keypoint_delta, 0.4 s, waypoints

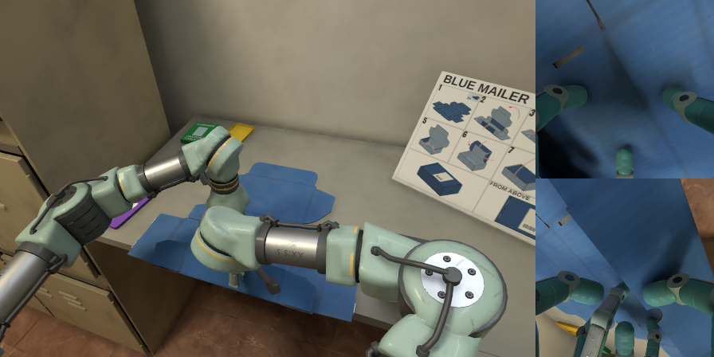R -67 564 432, 5 85 53, -98 14 -13, 38, tips 0 -28 132, 22 13 131, -24 14 133. L -110 598 516, 0 100 -1, 34 1 94, 76, tips 0 46 146, 40 -23 147, -39 -22 147. Base. Camera 615, -3 64 77, 100 5 0

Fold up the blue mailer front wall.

R504450479497518472487511471t500496502i502501502m496502502 L500521499503499507499501499t500500500i495501502m495496503 B500500500
